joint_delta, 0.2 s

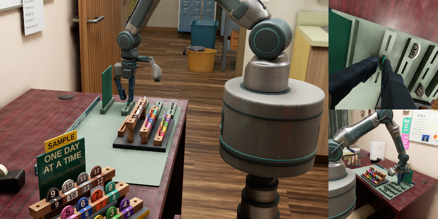R joints 9 49 101 0 30 -109, 578 -88 54, 0 0 -100, -99 -17 0, 13. Torso joints 194. Base. Camera -34 1436 616, 27 -90 -35, -95 -30 3

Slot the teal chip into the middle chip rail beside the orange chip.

R499514496500489501500 B500500500
